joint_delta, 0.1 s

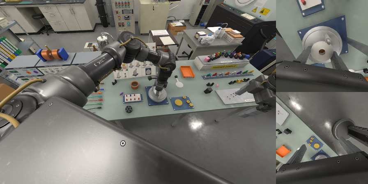R joints 130 39 -128 115 -68 22 -110, 480 -310 1181, 0 0 -100, -100 0 0, 110. L joints 88 0 -117 68 -64 8 71, 572 56 941, 0 0 -100, 100 1 0, 70. Torso joints 862. Base. Camera 116 30 1547, 51 23 -82, 41 -91 0

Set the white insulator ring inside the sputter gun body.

L494500498496503497498490 B500500500
